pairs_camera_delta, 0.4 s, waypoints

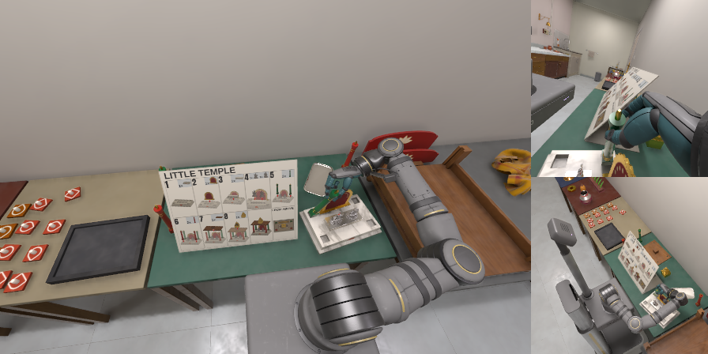R 202 60 661, -35 88 31, -94 -33 -12, 5, tips 14 25 105, 14 49 105, 6 38 53. Base. Camera 711, 0 -63 -78

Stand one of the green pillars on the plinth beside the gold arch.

position x=-10 y=+2 z=+6 rotation rx=-0.5 ry=+3.6 rz=-2.9 grip=-5 thumb thumb_x=+1 thumb_y=+12 thumb_z=-3 index index_x=+1 index_y=-11 index_z=-3 middle middle_x=+0 middle_y=+0 middle_z=+0 | base forward=+0 left=+0 turn_left=+0.0
